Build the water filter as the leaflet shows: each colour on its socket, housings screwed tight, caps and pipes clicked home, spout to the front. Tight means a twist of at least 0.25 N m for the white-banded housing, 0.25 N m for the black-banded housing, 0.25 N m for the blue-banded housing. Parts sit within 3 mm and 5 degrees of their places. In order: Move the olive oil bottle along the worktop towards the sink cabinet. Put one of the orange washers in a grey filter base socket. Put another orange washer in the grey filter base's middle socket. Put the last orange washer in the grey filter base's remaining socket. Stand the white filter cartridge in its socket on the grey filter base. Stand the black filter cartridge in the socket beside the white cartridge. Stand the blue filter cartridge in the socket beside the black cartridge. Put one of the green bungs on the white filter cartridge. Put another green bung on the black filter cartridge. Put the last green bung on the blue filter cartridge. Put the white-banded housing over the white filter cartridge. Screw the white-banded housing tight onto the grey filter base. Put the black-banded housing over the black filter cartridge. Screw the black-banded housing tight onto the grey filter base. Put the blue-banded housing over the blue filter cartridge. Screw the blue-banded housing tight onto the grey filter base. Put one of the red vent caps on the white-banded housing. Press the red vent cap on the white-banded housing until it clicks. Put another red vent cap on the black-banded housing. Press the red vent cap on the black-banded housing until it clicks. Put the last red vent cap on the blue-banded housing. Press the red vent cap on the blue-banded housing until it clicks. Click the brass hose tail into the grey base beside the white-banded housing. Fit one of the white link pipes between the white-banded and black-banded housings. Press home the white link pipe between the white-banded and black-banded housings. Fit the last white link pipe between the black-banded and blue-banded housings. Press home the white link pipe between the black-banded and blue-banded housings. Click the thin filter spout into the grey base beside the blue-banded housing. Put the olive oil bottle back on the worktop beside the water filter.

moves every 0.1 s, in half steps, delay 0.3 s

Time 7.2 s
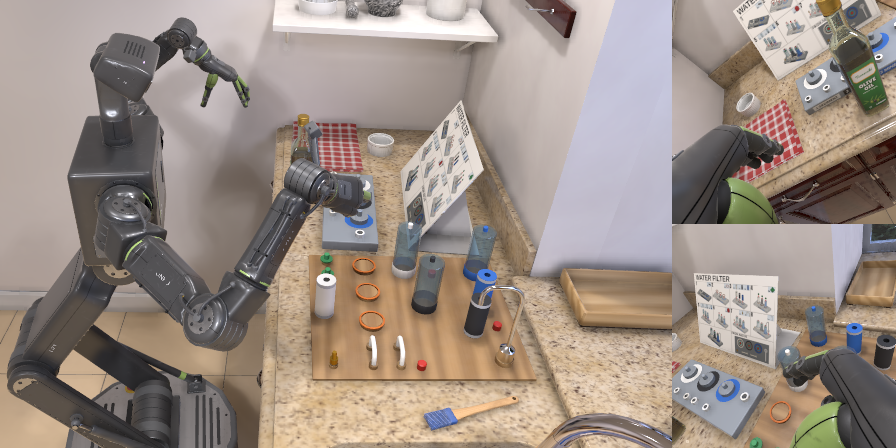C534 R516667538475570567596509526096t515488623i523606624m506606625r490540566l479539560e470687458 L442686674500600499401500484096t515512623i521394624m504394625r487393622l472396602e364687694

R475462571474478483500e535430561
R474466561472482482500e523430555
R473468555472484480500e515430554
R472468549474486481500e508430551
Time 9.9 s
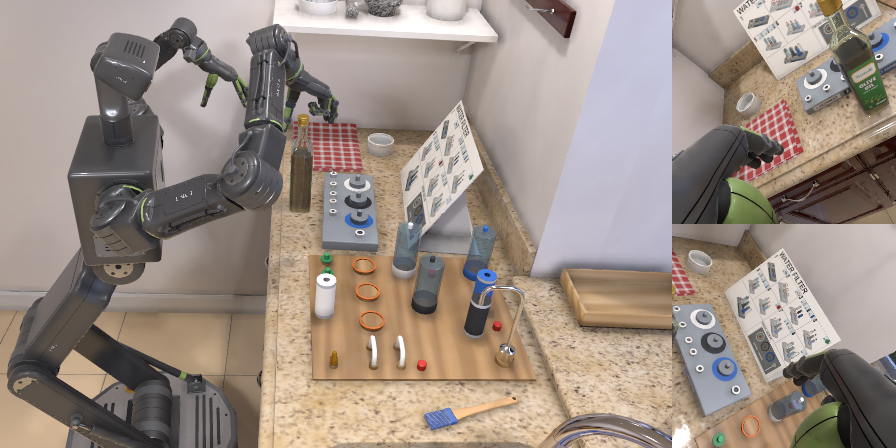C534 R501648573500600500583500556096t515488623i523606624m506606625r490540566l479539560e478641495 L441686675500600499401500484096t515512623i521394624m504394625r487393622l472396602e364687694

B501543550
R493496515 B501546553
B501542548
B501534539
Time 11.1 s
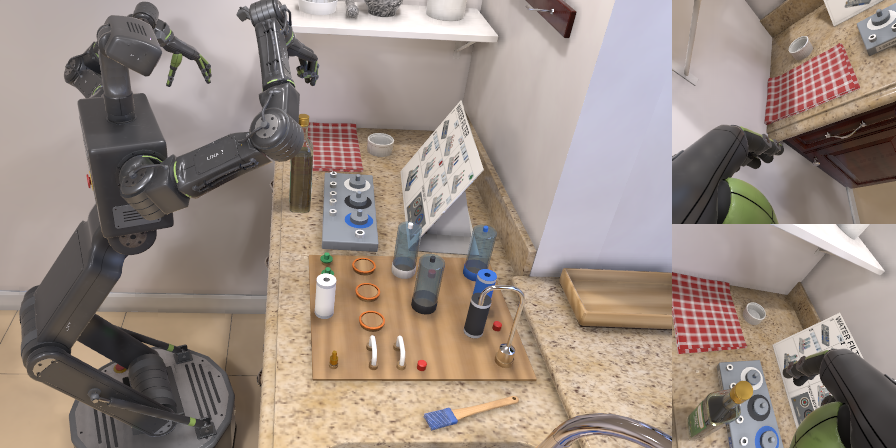C534 R491648624499600500568500573096t515488623i523606624m506606625r490540566l479539560e486641543 L410685709500600500408500462096t515512623i521394624m504394625r487393622l472396602e330687712

hold
hold
hold
E496502
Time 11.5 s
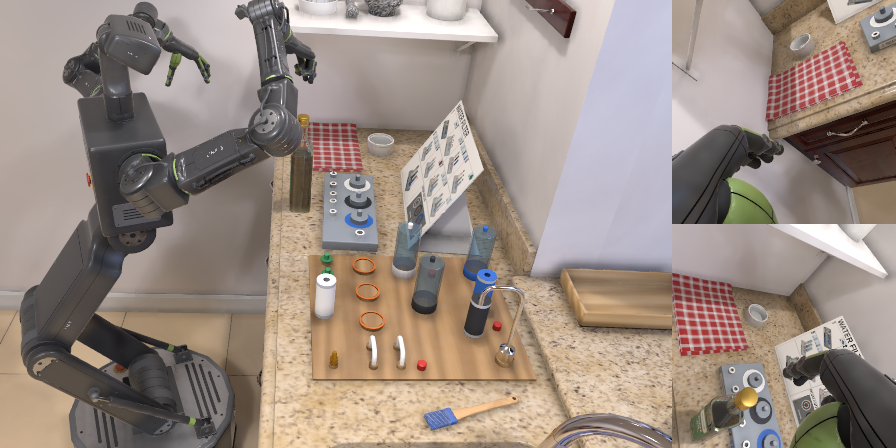C534 R490647626500600500568500574096t515488623i523606624m506606625r490540566l479539560e486641544 L409686711501600499408500462096t515512623i521394624m504394625r487393622l472396602e330687712

R497498501 E476513
E447528
E421542
E414545
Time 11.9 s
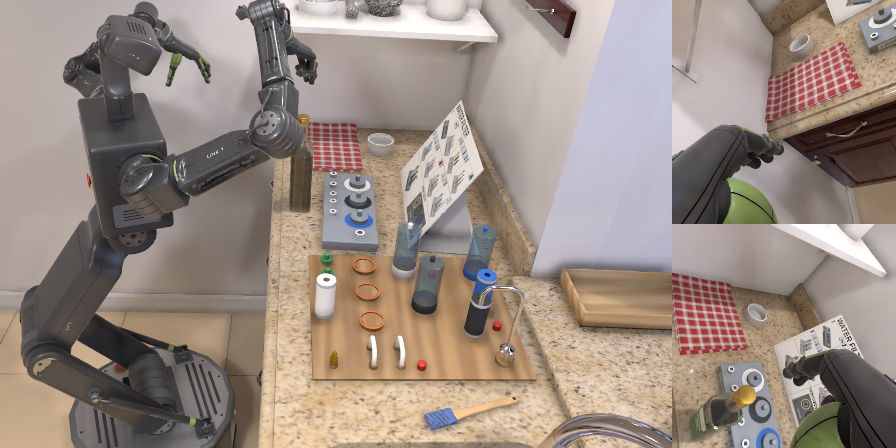C534 R490647626500600500568500574096t515488623i523606624m506606625r490540566l479539560e486641544 L409686711501600499408500462096t515512623i521394624m504394625r487393622l472396602e330687712

E430537
hold
hold
hold
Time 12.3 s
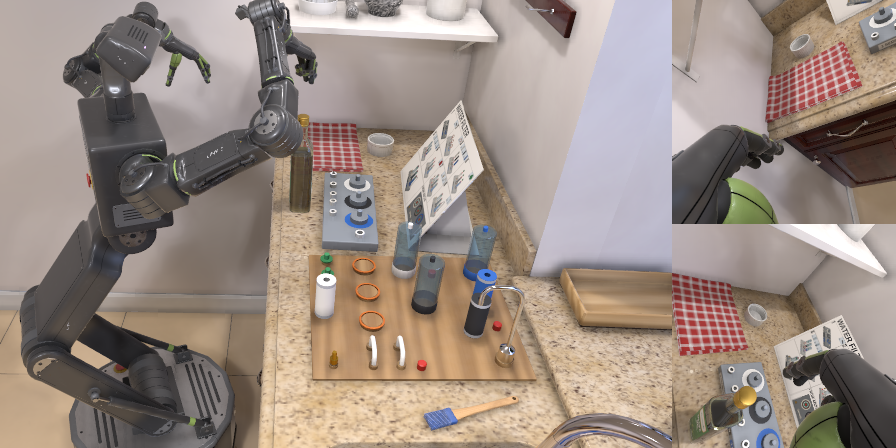C534 R490647626500600500568500574096t515488623i523606624m506606625r490540566l479539560e486641544 L409686711501600499408500462096t515512623i521394624m504394625r487393622l472396602e330687712

hold
hold
hold
hold
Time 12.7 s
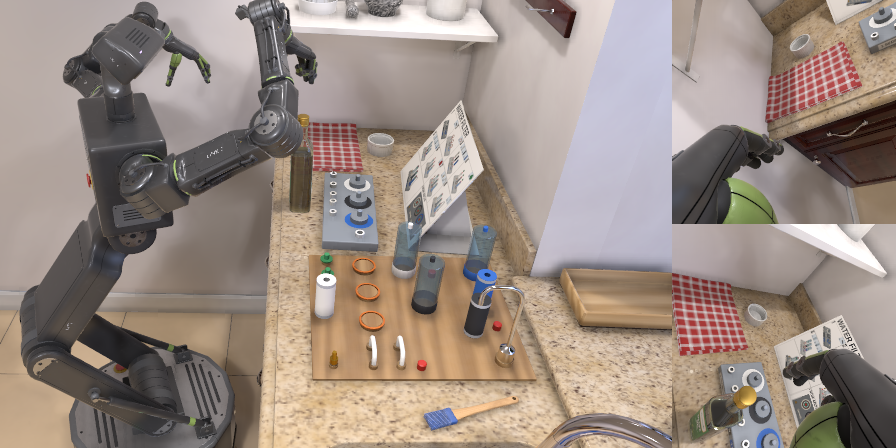C534 R490647626500600500568500574096t515488623i523606624m506606625r490540566l479539560e486641544 L409686711501600499408500462096t515512623i521394624m504394625r487393622l472396602e330687712

R504500506t500510501i500486501m500489500
R509506515t500512501i500485501m500488500
R516528527t500514501i501487500m500488500
R523550537502502500500t500512500i501489500m500488500
R525568540t500512500i500489500m500488500
R523576537t500510500i500495500m500489500
R514566525t500504500i500496500m500495500
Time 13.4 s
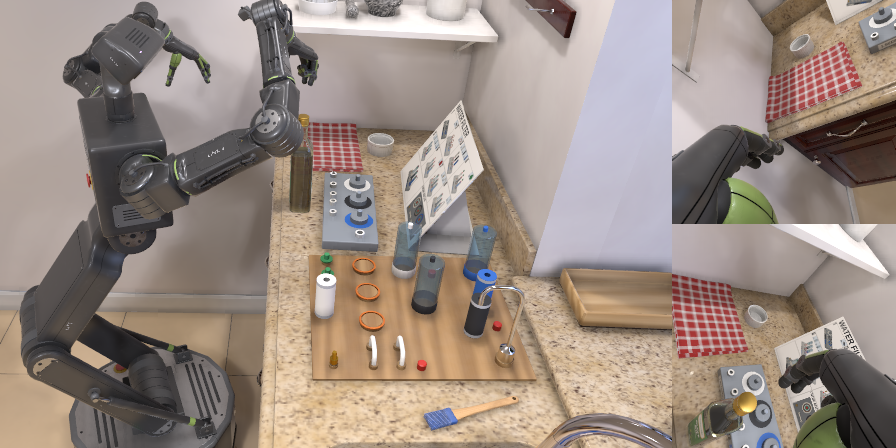C534 R493652631500600500568500573075t515502624i524589625m506593625r490540566l479539560e488644548 L409686711501600499408500462096t515512623i521394624m504394625r487393622l472396602e330687712

R507546512t500499500i500499500m501500500
R502524502t500508499i499494499m500496499r500500499l500500499
Rt500502500i500499500m500498500r500499500
Rt500511499i500495500m500494499r500500499l500500499
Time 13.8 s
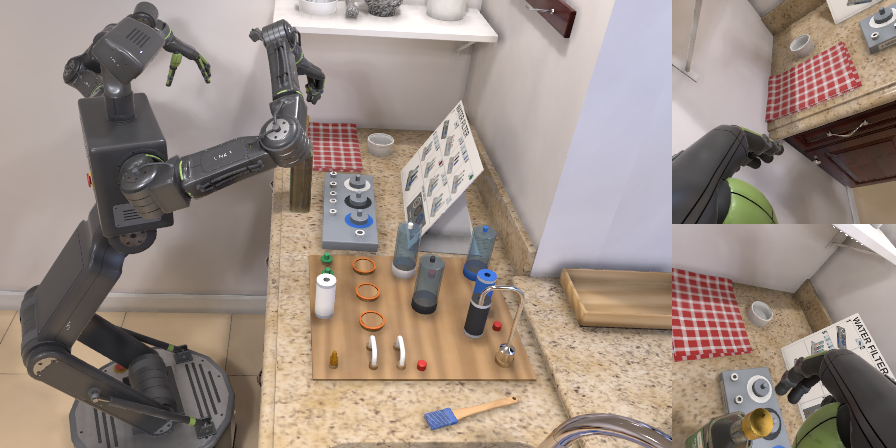C534 R497667638499600500568500573054t515512624i524581625m506581625r490540566l479539560e491651551 L409686711500600499408500462096t515512623i521394624m504394625r487393622l472396602e330687712

Rt500498500i500502500m500501500r500500501l500500501
R500500498t500504500i500495500m500495500l500500501
R500516500t500503500i500495500
R502536500502502500500t500504500i500496500e506512494
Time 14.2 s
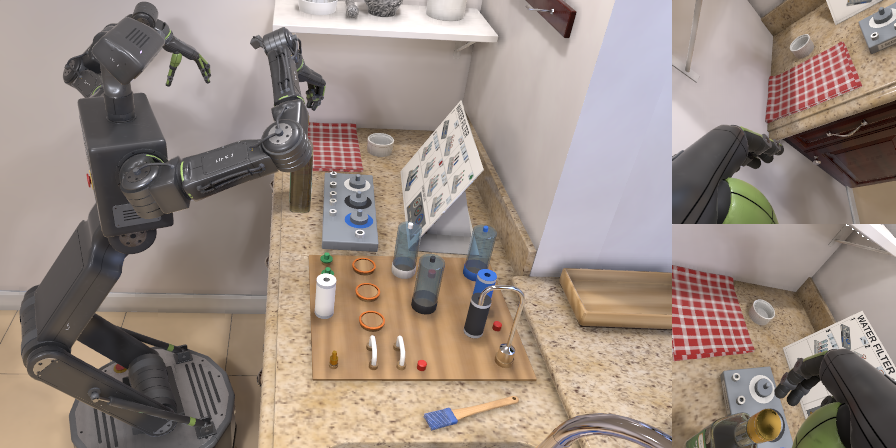C534 R498669638500600501568500573044t515518624i524577625m506578625r490540566l479539559e492652550 L409686711501600499408500462096t515512623i521394624m504394625r487393622l472396602e330687712

R502544498t500503500i500495500m500496500r500500499
R500544498t500503500i500496500m500496500
R500542498t500503500i500496500m500496500
R498534498t500503500i500495500m500496500
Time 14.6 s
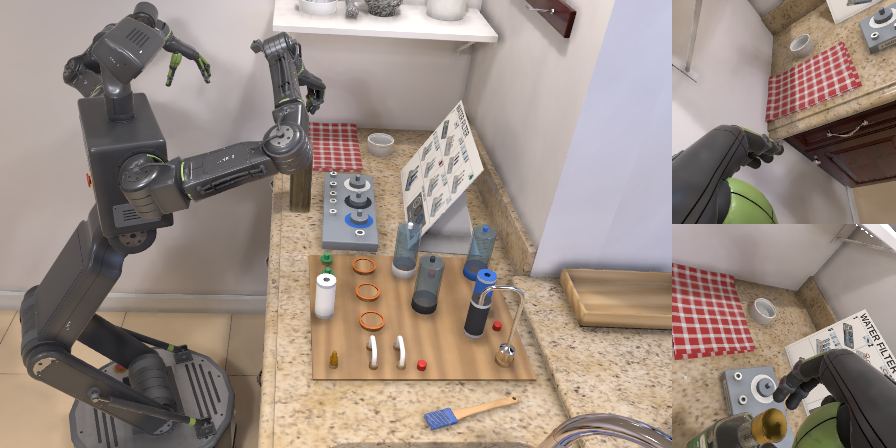C534 R498674639500600501569499572037t515521624i524572625m506574625r490540567l479539560e493655549 L409686711501600499408500462096t515512623i521394624m504394625r487393622l472396602e330687712

R498520496t500503500m500496500
Rt500503500i500495500m500496500
Rt500504500i500495500m500496500
Ri500495500m500496500
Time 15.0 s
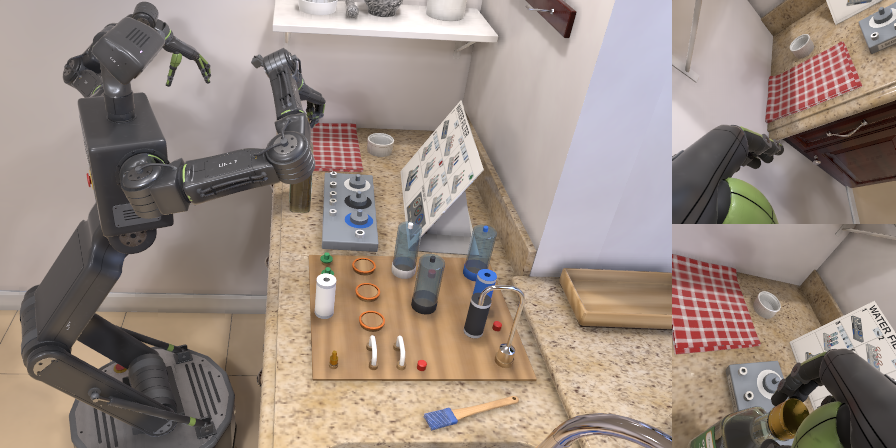C534 R498683639500600501569499572029t515524624i524567625m506569625r490540566l479539560e494659548 L409686711501600499408500462096t515512623i521394624m504394625r487393622l472396602e330687711

Rt500504500i500501500m500496500
Rt500501500i500498500m500499500
Rt501515496i499491497m500494497r500500499l500500498
Rt502526491i498484495m499488495r500500497l501500497
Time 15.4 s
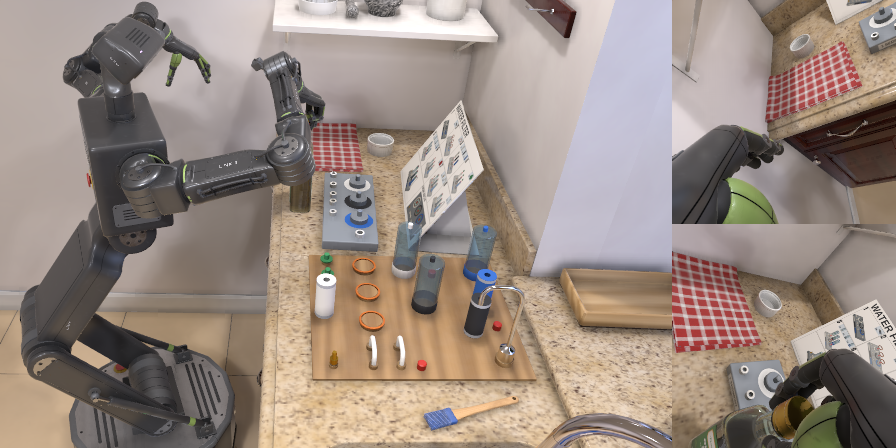C534 R498683639500600501569499572022t515527624i524563626m506564625r490540566l479539560e494659548 L409686711501600499408500462096t515512623i521394624m504394625r487393622l472396602e330687711

R498494496t502527490m499488494
R500476496500502500500t503527490i497485494m499487494r500500497l501501497
R503452492500506498500t503528489i497484494m500486494r500500497
R516434475502516498500t504532487i496482493m500485493r500500497l500500498
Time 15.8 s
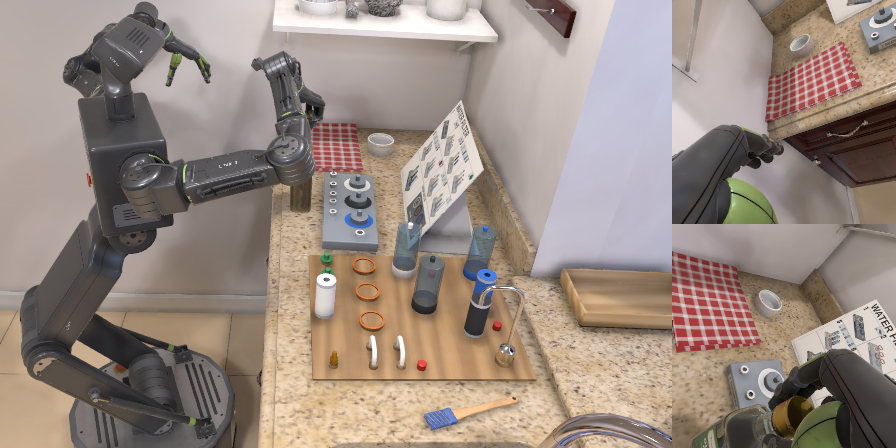C534 R498683639500600501569499572018t515529624i525562625m506563625r490540564l479539558e494659548 L409686711501600499408500462096t515512623i521394624m504394625r487393622l472396602e330687711

R529424454502524500500t504535484i496480492m500483492r500500497l500500498
R543428427500530500500t505537483r500500497l500500498e485466463
R554438406500536498500i496479492l500501498e486472447
R559450396500538498500m499482491r500501498l500501498e488482441
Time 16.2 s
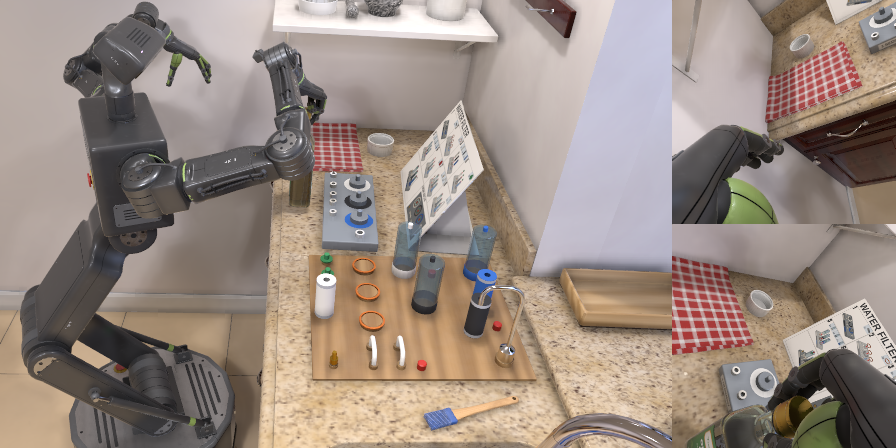C534 R501674636500600501575499566018t515529624i524562625m506563625r490540561l479540555e492653546 L409686711501600499408500462096t515512623i521394624m504394625r487393622l472396602e329687711

R557458392500538500500e488490441
R552464388498540500500e484492437
R548468386498540500500i498479491r499501499l500501499e484496441
R544470385500538500500e480494437
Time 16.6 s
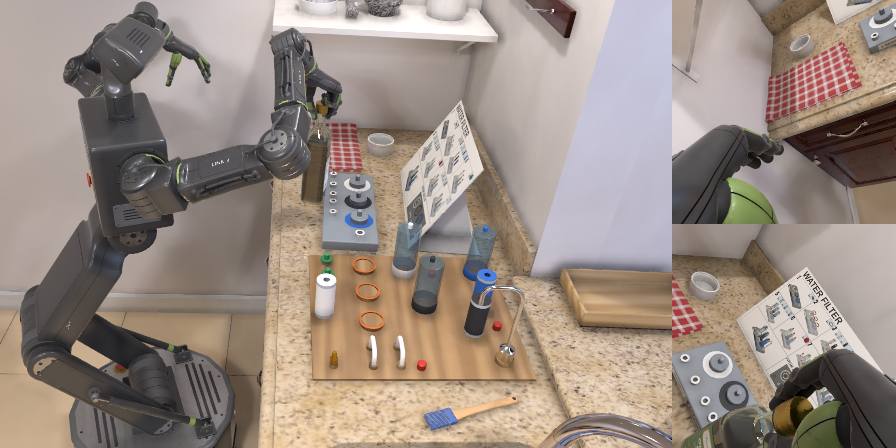C534 R513663616501600502590499544018t515530624i523562626m507563625r491541558l479541552e490650533 L409686710501600499408500462096t515512623i521394624m504394625r487393622l472396602e330687711

R540476381500538500500e471488434
R538480379498538498500r500501499e470492438
R536482377498538498500e468492440
R534484377500538500500e468496444
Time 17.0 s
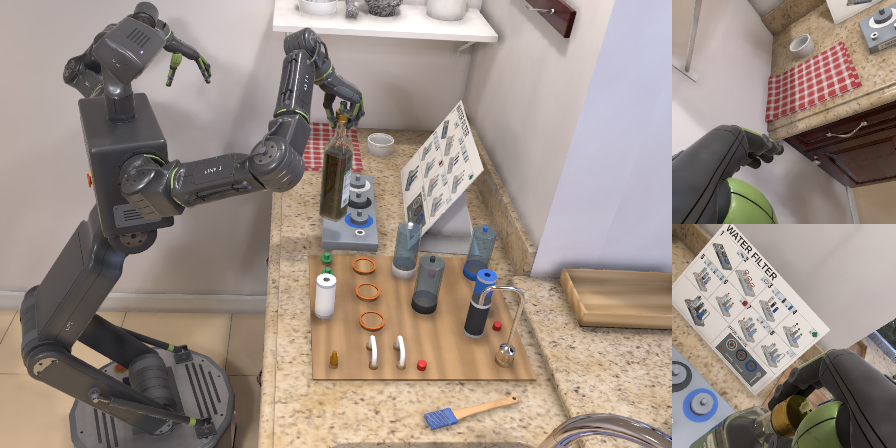C534 R524657591500600502599499516018t515529624i525561626m508563625r490541557l478542551e485648519 L409686711501600499408500462096t515512623i521394624m504394625r487393622l472396602e329687711

R528486378500538500500e472504450
R524490380498538500500e469502454
R522488378498538498500e469502456
R518492378500538498500e475512460
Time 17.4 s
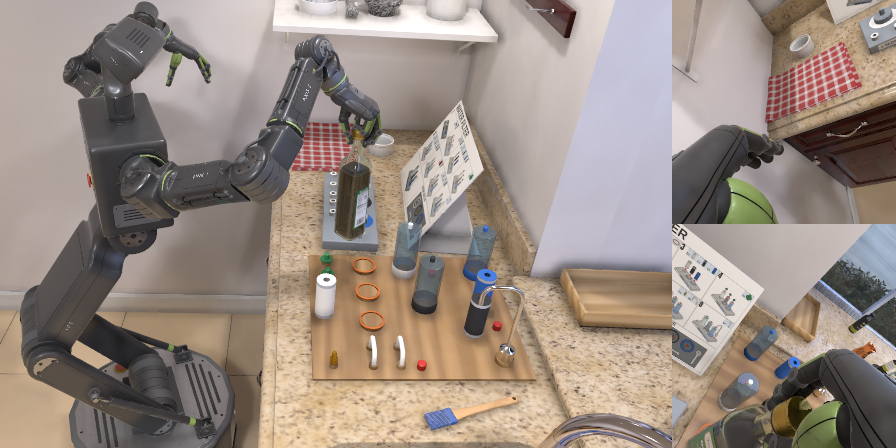C534 R532655564501600501599499486018t515529624i525561626m508563625r490542556l478542551e478648507 L410686710501600499408500462096t515512623i521394624m504394625r487393622l472396602e330687711

R513494377500538500500t507537483r500501500e477518461
R509498375500538500500e480518465
R507500375498538500500e480518469
R503504377498538500500e480518471
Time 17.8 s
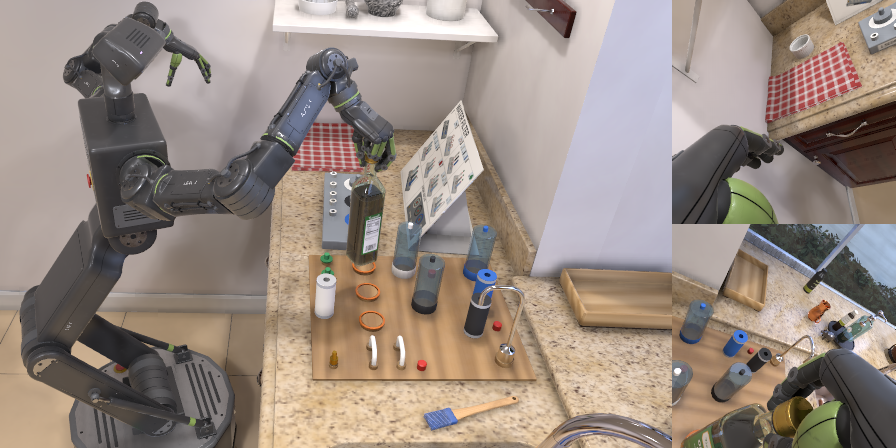C534 R537655537501600501591499458018t515529624i525561626m508563625r490542556l478542551e473651497 L409686710500600499408500462096t515512623i521394624m504394625r487393622l472396602e330687712

R500504380498538498500e482518473
R495506378498540498500e482520475
R494510380500538500500e480522477
R490516380500538500500e483520479
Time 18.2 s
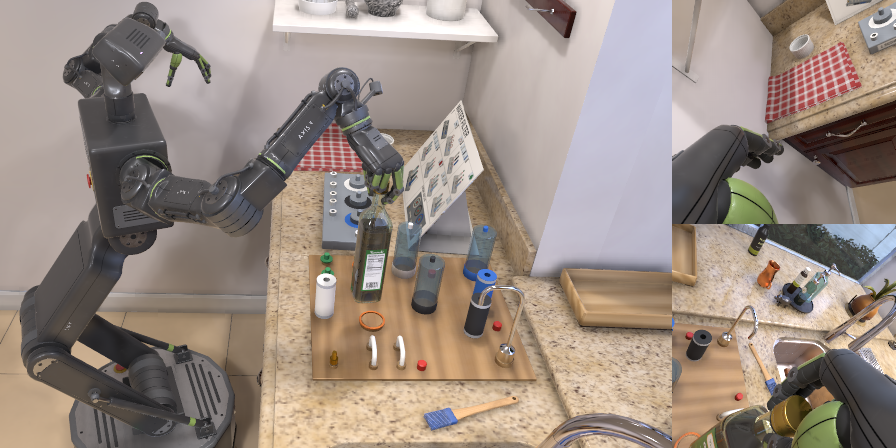C534 R539657509501600501575500434018t516529624i525561626m508563625r490543556l478542551e468655490 L410686710500600499408500462096t515512623i521394624m504394625r487393622l472396602e329687711

R486518383498538500500e483520481
R482524385498538500500e485522483
R478530387498538498500e485524481
R477540403498536498500e485526481
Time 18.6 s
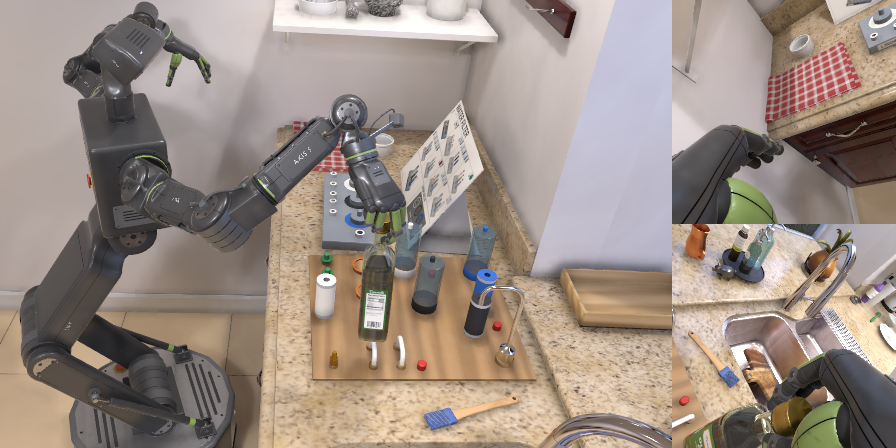C534 R538662482501600501553500415018t516529624i525561626m508563625r490543556l478542551e465660486 L410686710500600499408500462096t515512623i521394624m504394625r487393622l472396602e330687711

R478546419498532500500t507537482e487526485
R484544447498524500500e491526489
R490536475498518498500e493520490
R496518494e496510494
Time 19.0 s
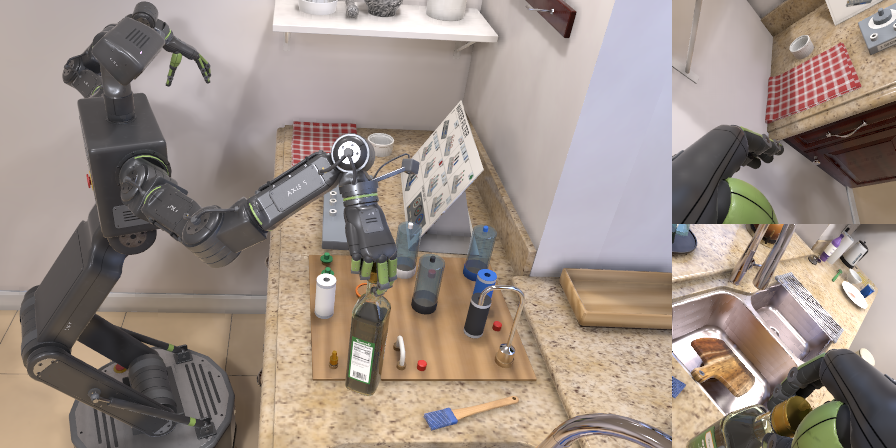C534 R533671458502600501527500404018t516529624i525561626m508563625r490543556l478542551e462666482 L409686710501600499408500462096t515512623i521394624m504394625r487393622l472396602e329687711

R498500504500502500500e500500500
Re500494502
R498490504
hold
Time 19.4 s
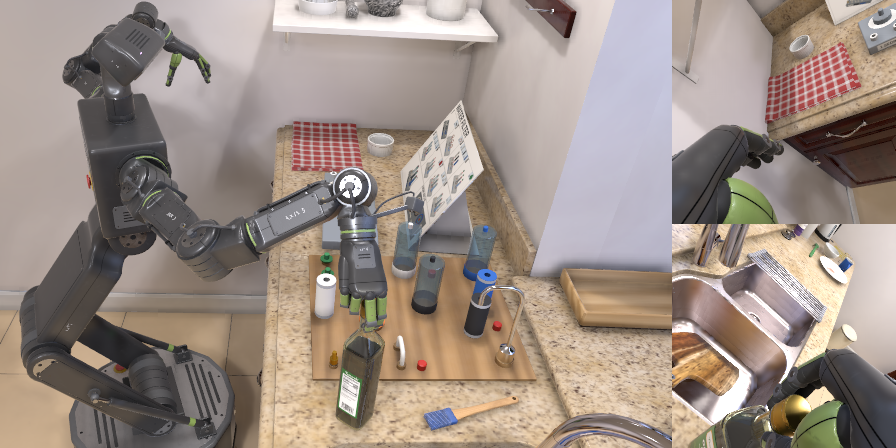C534 R532679452502600500516499401018t518530624i526562626m508563625r490543556l478542551e460669480 L409686710501600499408500462096t515512623i521394624m504394625r487393622l472396602e329687711

hold
hold
R498490504
R499490508
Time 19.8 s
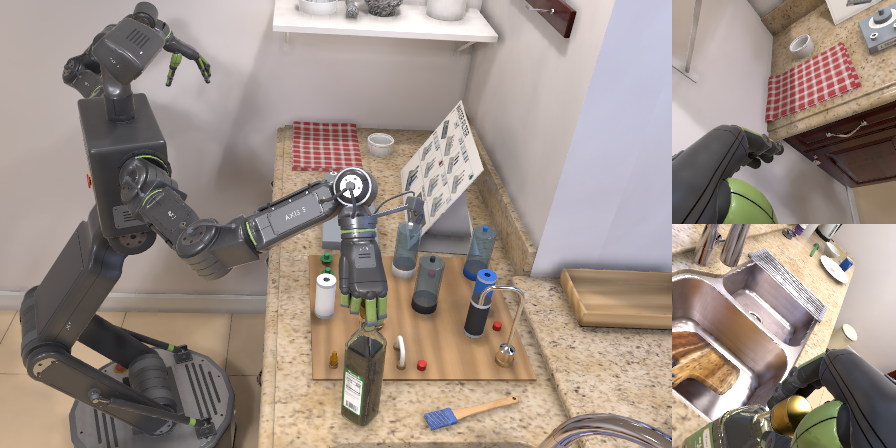C534 R532679452502600500516500401018t518530624i526562626m508563625r490543556l478542551e460668480 L409686710500600499408500462096t515512623i521394624m504394625r487393622l472396602e329687711

R499490508
Rt503536483i495479491
hold
R496492502
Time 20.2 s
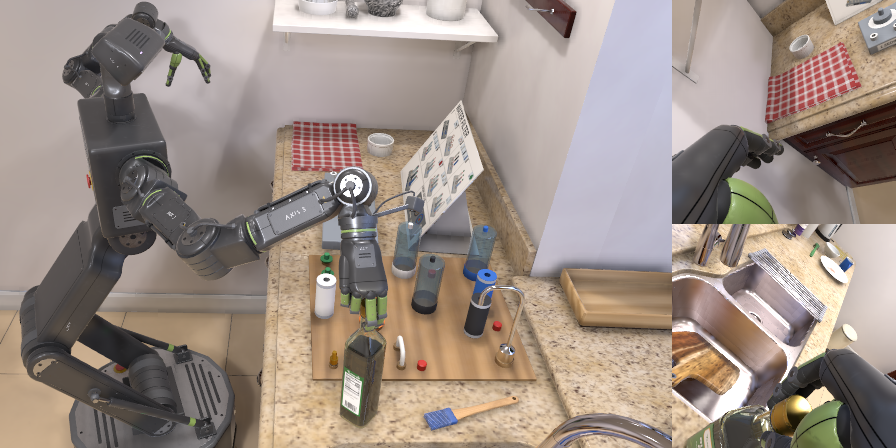C534 R532679453502600500516500401018t518530624i526562626m508563625r490543556l478542551e460668480 L409686710500600499408500462096t515512623i521394624m504394625r487393622l472396602e329687711

hold
R494496502
R492500503500500498500
R494502502
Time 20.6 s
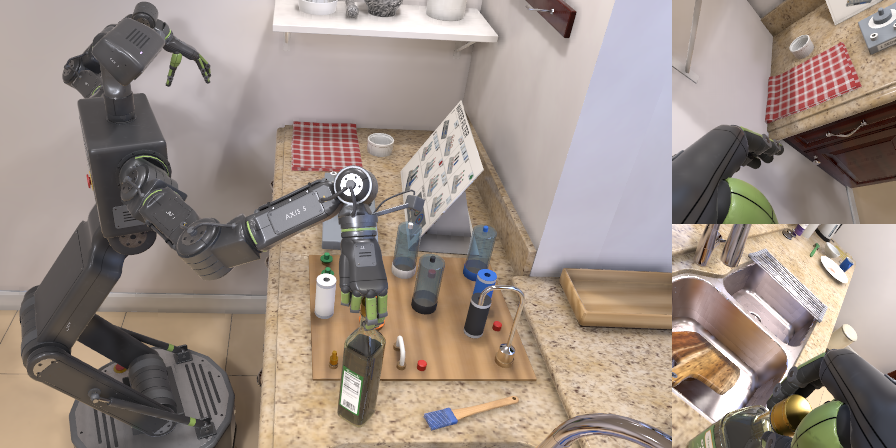C534 R532679453502600500516500401018t517530624i526561626m508563625r490543556l478542551e460668480 L409686710500600499408500462096t515512623i521394624m504394625r487393622l472396602e329687711

R496502502
R498502504
R498502504
R498502502
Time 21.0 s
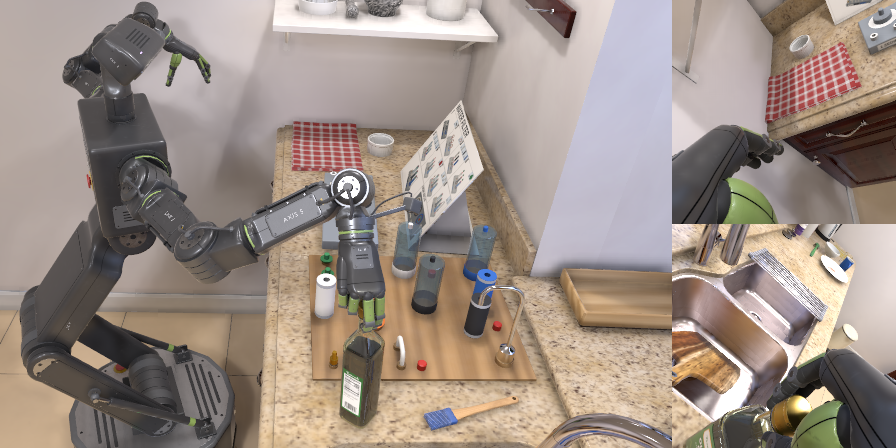C534 R531681453502600500516499401018t517530624i526561626m508563625r490543556l478542551e459670479 L409686710500600499408500462096t515512623i521394624m504394625r487393622l472396602e329687711

R498502502
R498502502
R496502502
R498492502
